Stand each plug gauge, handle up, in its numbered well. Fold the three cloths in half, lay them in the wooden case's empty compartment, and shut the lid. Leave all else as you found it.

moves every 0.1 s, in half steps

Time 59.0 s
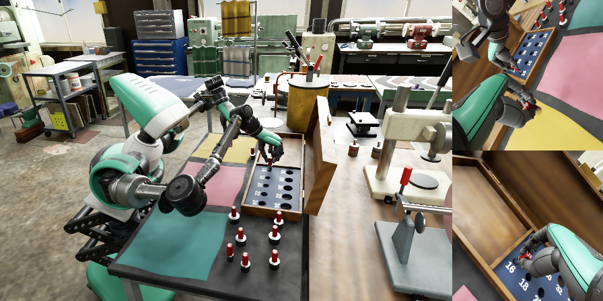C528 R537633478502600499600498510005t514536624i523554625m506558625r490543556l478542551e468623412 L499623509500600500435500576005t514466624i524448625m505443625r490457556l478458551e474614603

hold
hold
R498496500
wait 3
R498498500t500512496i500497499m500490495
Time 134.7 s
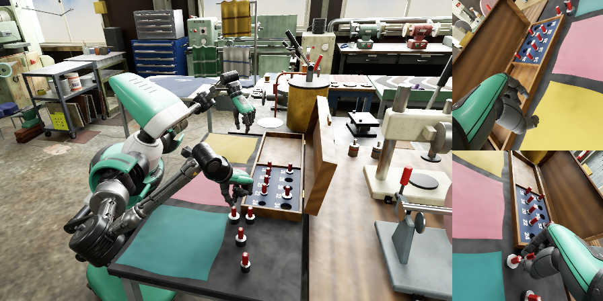C528 R502632416501600500570500572001t513534623i519555626m506544574r490540566l478539559e419626375 L513623527500600499441501581025t515481625i515425625m507456574r490460566l479461559e468620611

Rt501491501
Ri498507499
Rt501498500i498502499
Rt501500500
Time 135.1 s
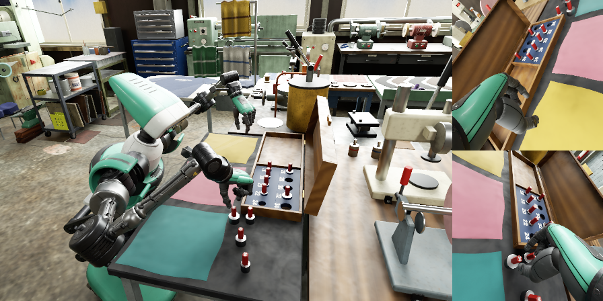C528 R502632416501600500570500572016t514525624i516568626m506544574r490540566l478539559e419626375 L513623527500600499441501581025t515481625i515425625m507456574r490460566l479461559e468620611

R500502500t501497500i499504500
R498504500
R498510500
R500514500
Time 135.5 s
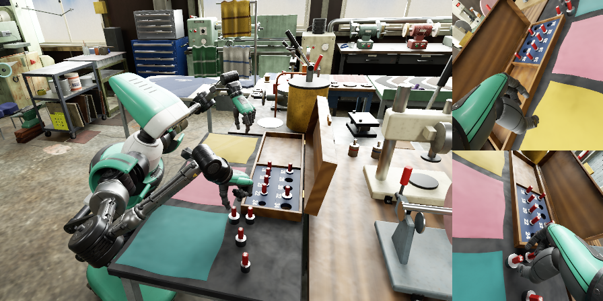C528 R502633416501600500570500572020t515523624i515572626m506544574r490540566l478539559e419627375 L513623527500600499441501581025t515481625i515425625m507456574r490460566l479461559e468620611

R500518498
R498520498
R498520500
R498518500
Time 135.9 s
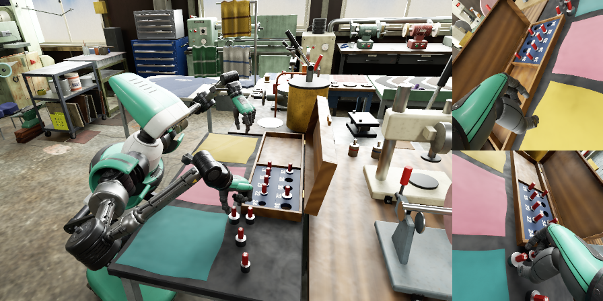C528 R502638416501600500570500572020t515522624i515572626m506544574r490540566l478539559e417628374 L513623527500600499441501581025t515481625i515425625m507456574r490460566l479461559e468620611

R500514500
R500510500
R500506500
hold
